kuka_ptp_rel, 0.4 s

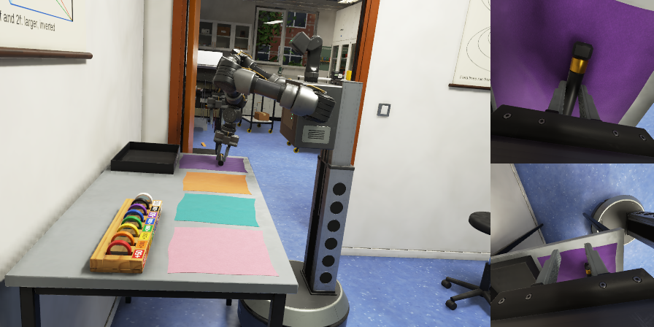R joints 120 36 -107 122 -78 21 85, 450 -238 162, 0 0 -100, -100 1 0, 44. L joints 105 -8 -112 109 -67 -3 115, 425 -27 26, 18 0 -98, -98 3 -18, 23. Torso joints 688. Base. Camera 510 1767 464, -11 -96 -25, -99 9 9

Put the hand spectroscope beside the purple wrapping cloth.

L: PTP_REL {A1 -0.47, A2 -0.18, A3 -0.29, A4 -0.14, A5 0.08, A6 -0.46, A7 0.02}
L: GRIP(17.2)
